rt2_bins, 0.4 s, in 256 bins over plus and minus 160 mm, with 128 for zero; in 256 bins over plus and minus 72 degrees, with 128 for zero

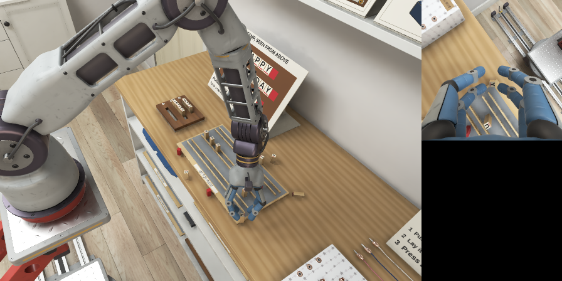R 626 -220 78, -24 -37 -90, -83 55 0, 21, tips 18 -19 147, 18 19 146, -18 18 146, -18 -18 146. Base. Camera 294 -554 834, 38 59 -72, 85 -53 1

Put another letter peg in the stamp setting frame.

0 128 128 125 129 128 128 212 128 128 128 128 128 128 128 128 128 128 128 128 128 128 128
